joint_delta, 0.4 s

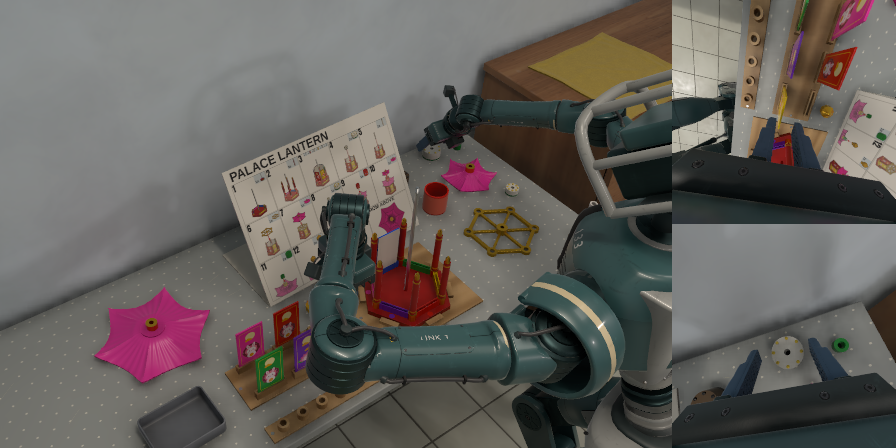R joints 81 33 -99 52 -113 47 -133, 715 -338 42, 57 -15 -81, -26 -97 -1, 66. L joints 106 59 -104 111 97 -86 -48, 428 266 152, 1 0 -100, 99 -15 1, 23. Torso joints 323. Base. Camera -202 918 1175, 52 -52 -68, -69 -72 2

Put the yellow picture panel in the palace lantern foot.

L483513492507482514495500
